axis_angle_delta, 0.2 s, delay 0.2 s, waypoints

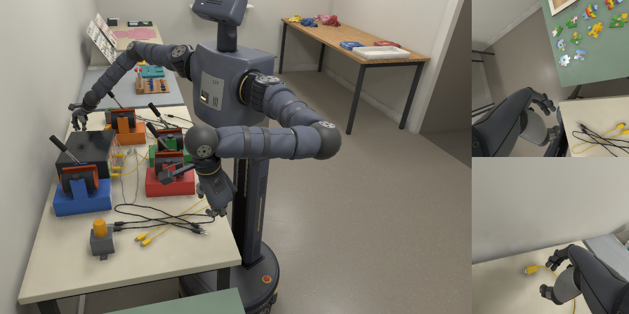R 354 -763 865, 8 -1 -100, 22 -98 3, 35, tips 15 22 125, 23 72 126, 7 72 126, -10 40 66, -21 40 59. L 440 373 1134, -23 -63 -74, 13 -78 61, 28, tips 15 -25 124, 24 -69 126, 6 -68 125, -10 -40 66, -22 -39 60. Base. Camera 886 941 1711, -59 -62 -52, -74 68 4

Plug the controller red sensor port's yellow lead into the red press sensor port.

right position: 2.5 -1.0 -2.0; rotation: -0.30 0.06 0.95 20.0; gripper: 3.6; thumb: 0.0 -0.1 0.0; index: 0.0 -0.1 0.0; middle: 0.0 -0.1 0.0; ring: 0.0 0.0 0.0; little: -0.1 0.0 -0.1
left position: 0.0 0.0 0.0; rotation: -0.95 0.15 0.28 0.1; gripper: 2.9; thumb: 0.0 0.0 0.0; index: 0.0 0.0 0.0; ring: 0.0 0.0 0.0; little: 0.0 0.0 0.0
base: 0.1 0.0 0.0
